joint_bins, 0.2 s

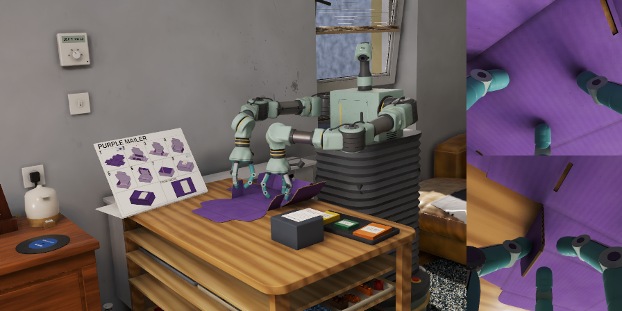R joints 94 16 -100 63 -114 88 114, 657 -97 803, 19 6 -98, 3 100 7, 30, tips 0 -23 146, 20 11 147, -20 11 147. L joints 81 11 -82 75 -138 114 114, 552 17 763, 0 -1 -100, 3 100 -1, 73, tips 0 45 147, 41 -24 147, -35 -22 146. Torso joints 211. Base. Camera 1780 1462 1312, -56 -80 -20, -81 58 -6

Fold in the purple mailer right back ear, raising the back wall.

129 126 126 127 127 130 126 53 128 128 128 128 128 128 128 128 128 128 128 128 128 128 128 128 104 128 128 128 126 128 128 127 129 129 128 128 128 128
